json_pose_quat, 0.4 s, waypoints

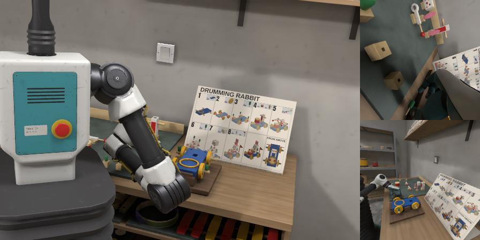R 242 -419 32, -26 -46 -85, 87 -49 0, 21, tips 15 22 124, 15 72 126, 7 43 74, -10 40 66, -22 39 60. Base. Camera -1039 92 690, 86 -40 -32, -39 -92 9
{"arm": {"position": [0.242, -0.419, 0.032], "rotation": [0.138, 0.831, 0.484, -0.236], "gripper": 0.021, "thumb": [0.015, 0.022, 0.124], "index": [0.015, 0.072, 0.126], "middle": [0.007, 0.043, 0.074], "ring": [-0.010, 0.040, 0.066], "little": [-0.022, 0.039, 0.060]}, "base": [0.000, 0.000, 0.000]}

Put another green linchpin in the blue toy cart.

{"arm": {"position": [0.243, -0.422, 0.016], "rotation": [0.139, 0.829, 0.487, -0.237], "thumb": [0.015, 0.021, 0.124], "middle": [0.006, 0.043, 0.074], "little": [-0.021, 0.039, 0.060]}, "base": [0.000, -0.001, 0.001]}
